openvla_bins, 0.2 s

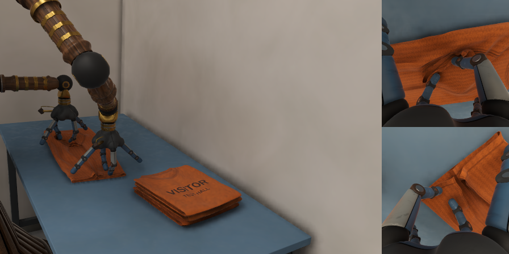R -352 180 1588, -7 95 30, -53 -29 80, 30, tips 0 -24 179, 146 0 157, 0 25 179, -147 0 157. L -635 57 1890, -7 95 30, -88 -20 42, 49, tips 0 35 179, 146 0 157, 0 -34 179, -146 0 157. Base. Camera 1489, 7 -95 -30

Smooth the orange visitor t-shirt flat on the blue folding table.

126 129 127 128 128 128 40 128 127 128 128 128 128 128 128 128 128 128 128 127 130 126 128 128 128 65 128 128 128 128 128 128 128 128 128 128 128 128 128 128 128
